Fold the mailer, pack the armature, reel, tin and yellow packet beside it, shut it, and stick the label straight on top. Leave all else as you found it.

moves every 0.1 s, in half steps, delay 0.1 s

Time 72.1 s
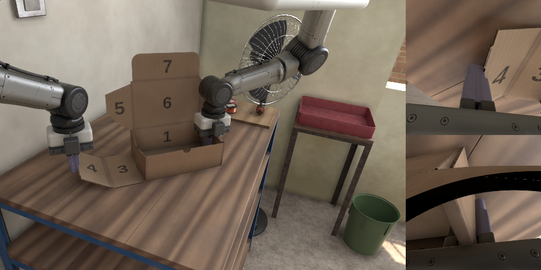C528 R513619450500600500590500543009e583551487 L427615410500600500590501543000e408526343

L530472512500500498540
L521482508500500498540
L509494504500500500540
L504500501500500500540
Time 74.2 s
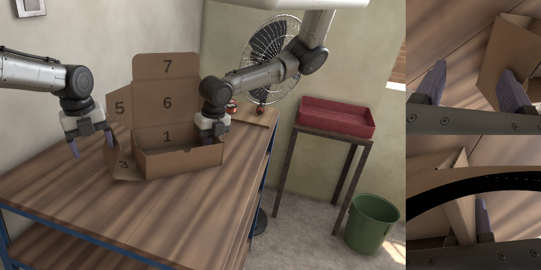C528 R513619450500600500590500543009e582551487 L439604415519598509588479542070e406523342

L545490519512500474500
L549494522512500474500
L550500523512500474500
L549504522511500476500
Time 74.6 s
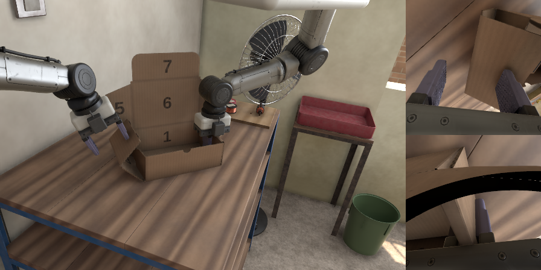C528 R513619450500600500590500543009e582551487 L449602420537591517582459539070e407525342

L549506522507500485500
L547504522
L543506519
L538508516
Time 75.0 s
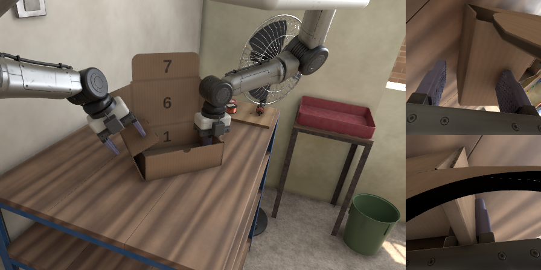C528 R513619450500600500590500543009e582551487 L460603425546586521578450538070e410529345

L530510512
L524512511500500500487
L523512509
L519510508500500502481
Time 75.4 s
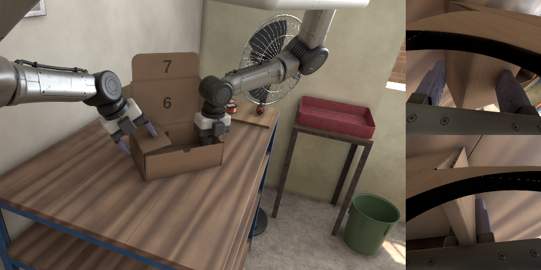C528 R513619450500600500590500543009e582551487 L466605428546586522578449538070e413534349

L511510504496500509500
L502512500492500519500e503508523
L502512500490502520500
L504512501490502520491
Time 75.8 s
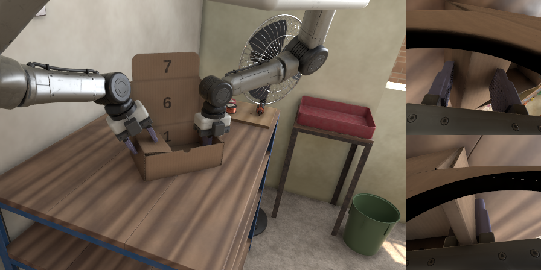C528 R513619450500600500590500543009e582551487 L467607429537591518582458539051e414536352

L502514498489500522500
L504514501489500522500
L504518501489500524500
L502522498488500526490
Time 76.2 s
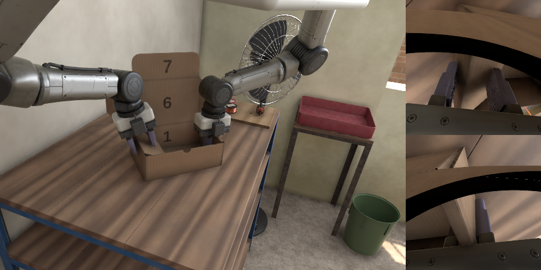C528 R513619450500600500590500543009e582551487 L467609429521597510588476542043e416538357

L499524496486500528489
L499528496487500526490
L497528495492500517488
L497528495497500505490
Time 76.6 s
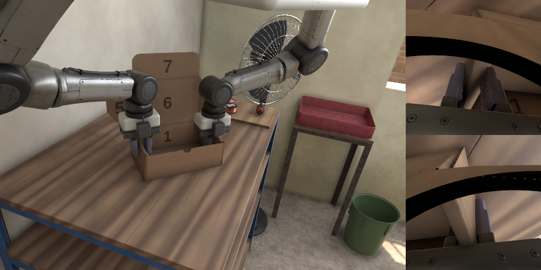C528 R513619450500600500590499543009e583551487 L465612428501600500590499543023e420541363

L497528495
L501528496500500498500
L501530496
L503530496
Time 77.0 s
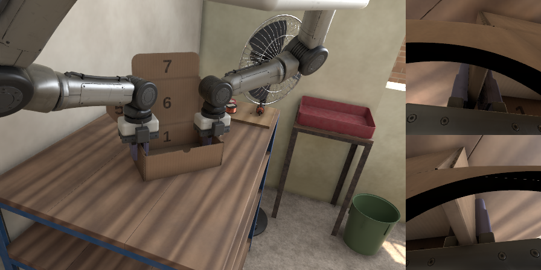C528 R513619450500600500590500543009e582551487 L464616427500600500590500543016e420542364

L503530496
L502526498
L502524498
L503520496
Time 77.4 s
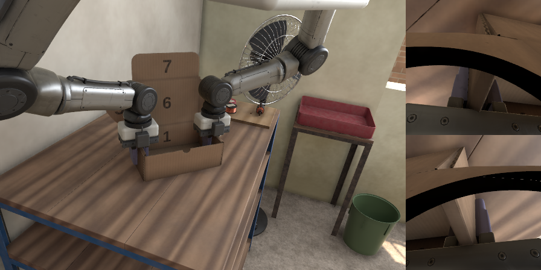C528 R513619450500600500590500543009e582551487 L464619427500600500590501543016e422543364

L503512496
L503506496
L503504496
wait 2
L502504498500500498492
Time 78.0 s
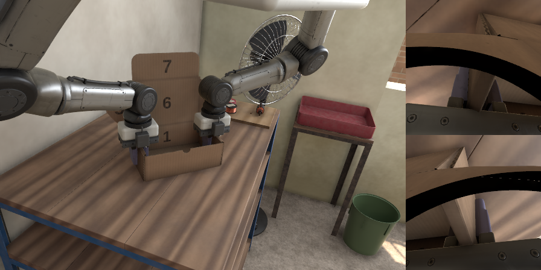C528 R513619450500600500590500543009e582551487 L464619427500600500590500543016e422543364

hold
hold
hold
hold
hold
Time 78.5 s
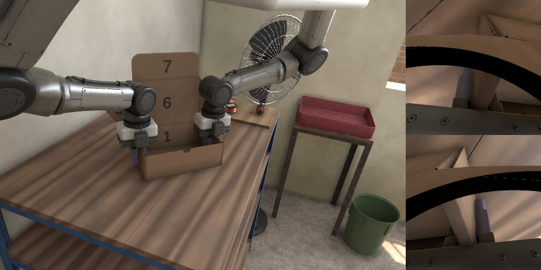C528 R513619450500600500590500543009e583551487 L463618427500600500590501543009e421543363

hold
L508504500500500498496
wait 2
L508512500500500500509
L508518500
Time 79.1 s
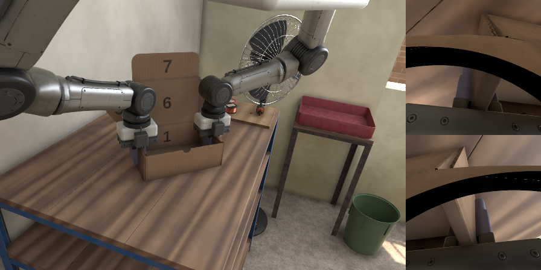C528 R513619450500600500590500543009e583551487 L463618427500600500590500543008e421543363

L508526500e507504507
L508532500
L508532500
R500506498500500502507 L508532500500500498510
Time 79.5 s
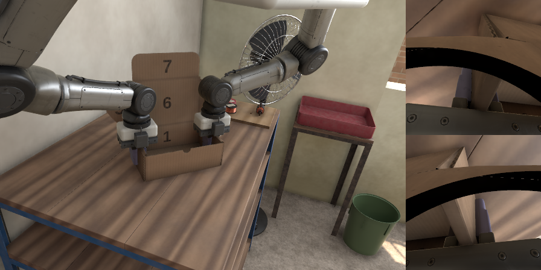C528 R513619450500600500590500543009e583550487 L463619427500600500590501543009e421543364

L508530500500500498506
hold
hold
hold
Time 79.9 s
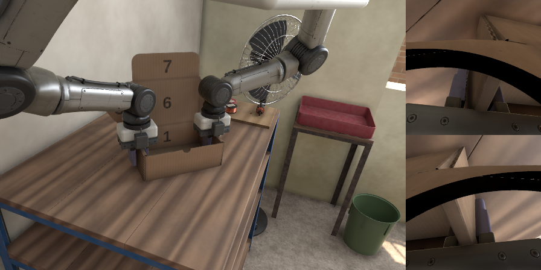C528 R513619450500600500590500543010e582551487 L463619427501600501590499543019e421543364

hold
hold
R502512498
R502518498
R502522498
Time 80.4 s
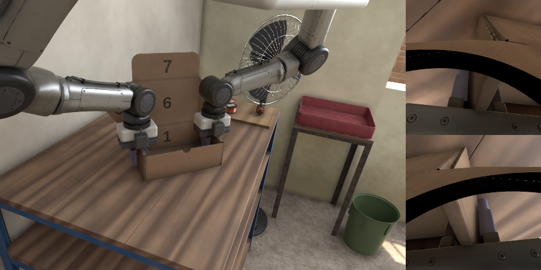C528 R513619450499600500590501543016e583550487 L463619427501600501590499543015e421543364

R504528499
hold
R504526499 L505526497
R504514499e489502502 L505514497
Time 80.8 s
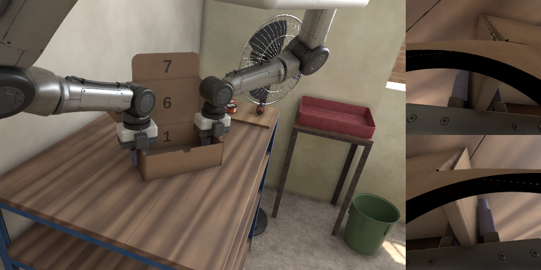C528 R512619450498600500590502543016e583550487 L463619427501600501590499543015e421543363

R504502499 L505502497
R504492499 L505492497
R504484499500500498510 L505484497498500502511
R500486500 L500486500
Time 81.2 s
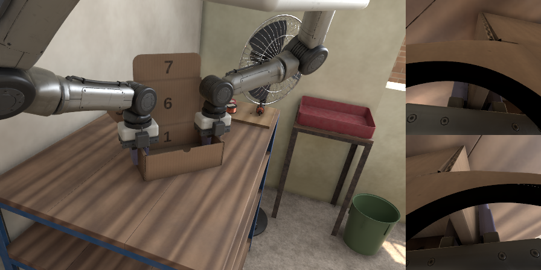C528 R513618450500600500590500543016e582551488 L464618427501600500590499543015e421543363

hold
hold
hold
hold
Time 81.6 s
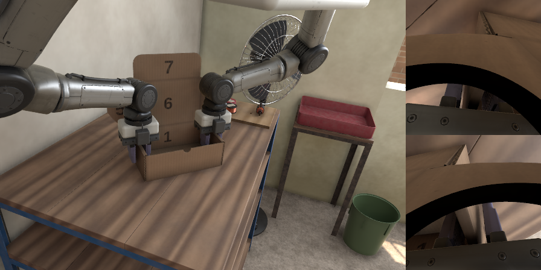C528 R513617450500600500590500543026e583550488 L464617427500600500590500543026e421542364

hold
hold
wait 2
R500488500 L500488500
R500472500 L500474500
